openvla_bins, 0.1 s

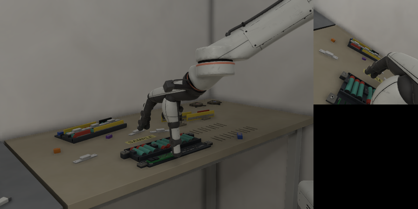R 7 91 892, -13 92 37, -56 -38 74, 136, tips 21 -16 175, 33 147 177, 9 149 178, -14 57 94, -30 55 84. Base. Camera 1149, -3 -98 -21

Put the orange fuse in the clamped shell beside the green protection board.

127 128 128 128 128 128 254 128 128 128 128 128 128 128 128 128 128 128 128 128 128 128 116 141 128
